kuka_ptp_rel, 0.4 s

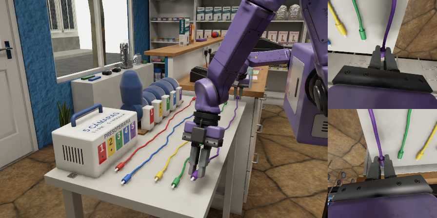R joints 88 113 86 136 31 112 -107, 305 -492 60, 2 -34 -94, 100 5 0, 14. L joints 161 3 5 137 -40 -38 136, 372 294 64, 7 33 -94, -98 21 0, 14. Torso joints 669. Base. Camera 276 877 428, 29 -90 -32, -95 -30 0

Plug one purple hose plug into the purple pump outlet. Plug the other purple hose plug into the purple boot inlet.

R: PTP_REL {A1 1.00, A2 -7.04, A3 4.10, A4 -2.97, A5 2.73, A6 -0.66, A7 -12.11}
R: GRIP(0.0)
L: PTP_REL {A1 -1.42, A2 2.08, A3 7.41, A4 -6.10, A5 -0.65, A6 -4.32, A7 -9.34}
L: GRIP(0.0)
